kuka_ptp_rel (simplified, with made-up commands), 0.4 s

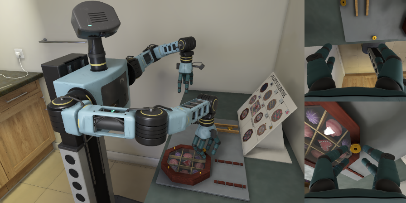R joints 89 0 -99 71 -93 83 -155, 480 59 64, 6 -6 -100, 68 74 -1, 32, tips 18 -24 131, 19 24 131, -19 24 131, -19 -24 131. L joints 108 94 -85 130 -76 108 -52, 322 360 224, 0 0 -100, 0 -100 0, 106, tips 19 61 131, 19 -61 131, -19 -61 131, -19 61 131. Torso joints 692. Base. Camera 544 -682 662, -33 83 -44, 94 35 -4

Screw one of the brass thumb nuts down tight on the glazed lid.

R: PTP_REL {A1 -0.09, A2 -0.09, A3 -0.03, A4 -0.24, A5 0.01, A6 -0.06, A7 -1.42}
R: GRIP(32.0)
L: GRIP(106.0)
